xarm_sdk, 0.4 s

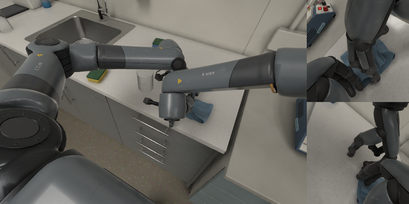R 480 131 18, 6 -1 -100, 100 -6 6, 96, tips 17 -11 123, 29 104 124, 6 105 124, -13 41 67. L 584 155 22, 17 15 -97, -8 99 14, 36, tips 16 -21 123, 26 -73 125, 6 -73 125, -13 -41 66. Camera 114 38 555, 54 31 -79, 50 -87 0
right.set_servo_cartesian([479.8, 131.4, 18.1, 176.6, 0.1, 86.5])
right.set_gripper_position(850)
right.move_thumb(16.7, -10.9, 122.5)
right.move_index(28.9, 104.4, 123.6)
right.move_middle(5.6, 104.9, 124.4)
right.move_ring(-13.1, 40.6, 66.6)
left.set_servo_cartesian([583.7, 155.0, 21.9, 172.0, 10.4, -176.7])
left.set_gripper_position(314)
left.move_thumb(16.5, -20.8, 123.3)
left.move_index(25.9, -72.6, 124.8)
left.move_middle(5.6, -73.0, 124.8)
left.move_ring(-13.1, -40.5, 66.4)

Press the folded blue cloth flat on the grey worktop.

right.set_servo_cartesian([479.0, 131.0, 17.0, 176.6, 0.1, 86.5])
right.set_gripper_position(845)
right.move_thumb(16.9, -10.8, 122.8)
right.move_index(28.9, 105.1, 123.8)
right.move_middle(5.6, 104.5, 124.4)
right.move_ring(-13.2, 40.6, 66.7)
left.set_servo_cartesian([583.9, 155.4, 18.7, 171.8, 10.4, -176.7])
left.set_gripper_position(325)
left.move_thumb(16.6, -20.8, 123.4)
left.move_index(25.8, -75.2, 124.8)
left.move_middle(5.6, -73.5, 124.8)
left.move_ring(-13.5, -40.1, 66.2)
